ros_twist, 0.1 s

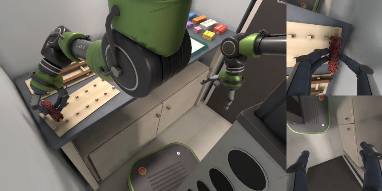R 176 -211 804, 21 2 -98, 97 10 21, 126, tips 0 -75 146, 12 74 147, -12 74 147. L 313 433 869, -10 23 -97, -39 88 25, 25, tips 0 21 145, 12 -21 146, -12 -21 147. Base. Camera -121 314 1350, 57 -31 -76, -43 -90 5

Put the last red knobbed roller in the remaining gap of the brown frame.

right_twist: {linear: {x: 0.000, y: 0.000, z: 0.000}, angular: {x: 0.00, y: 0.00, z: 0.00}}
right_gripper: {position: 0.126}
right_thumb: {thumb_x: 0.000, thumb_y: 0.000, thumb_z: 0.000}
right_index: {index_x: 0.000, index_y: 0.000, index_z: 0.000}
right_middle: {middle_x: 0.000, middle_y: 0.000, middle_z: 0.000}
left_twist: {linear: {x: 0.069, y: -0.220, z: 0.020}, angular: {x: -0.19, y: -0.06, z: -0.09}}
left_gripper: {position: 0.010}
left_thumb: {thumb_x: 0.000, thumb_y: 0.000, thumb_z: 0.000}
left_index: {index_x: 0.000, index_y: 0.000, index_z: 0.000}
left_middle: {middle_x: 0.000, middle_y: 0.000, middle_z: 0.000}
cmd_vel: {linear: {x: 0.000, y: 0.000}, angular: {z: 0.00}}
